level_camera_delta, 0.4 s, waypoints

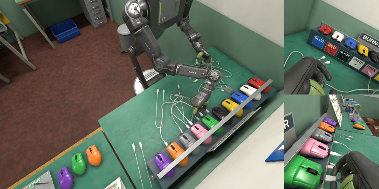R 289 755 277, 17 87 -46, -89 -7 -46, 0, tips 13 38 104, 18 60 110, 6 45 62, -10 43 56, -22 42 51. L 370 759 625, -29 47 -83, -94 0 33, 10, tips 17 -29 106, 17 -65 108, 6 -43 74, -10 -40 66, -21 -39 59. Base. Camera 855, -5 87 48, 100 5 0

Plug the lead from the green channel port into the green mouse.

R502499496499500499501t509525482i508469474m500500500r500500500l500500500 L500500499500500500501t500501500i500500500m500500500r500500500l501500499 B500500500
